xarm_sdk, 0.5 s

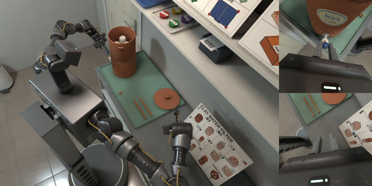R 367 -411 258, 30 40 -87, 81 -59 0, 26. L 623 432 127, 13 -63 -77, -98 -19 -1, 21. Base. Camera -137 -631 1317, 43 39 -81, 68 -73 1
right.set_servo_cartesian([366.6, -410.7, 258.1, 179.9, -29.9, 53.7])
right.set_gripper_position(202)
left.set_servo_cartesian([623.1, 432.0, 126.7, -179.6, -40.0, -79.4])
left.set_gripper_position(159)
base.move(0.0, 0.0, 0.0)

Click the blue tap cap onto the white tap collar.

right.set_servo_cartesian([366.9, -411.3, 257.8, 180.0, -29.9, 53.6])
left.set_servo_cartesian([628.1, 407.9, 113.8, -179.6, -39.9, -79.3])
left.set_gripper_position(2)
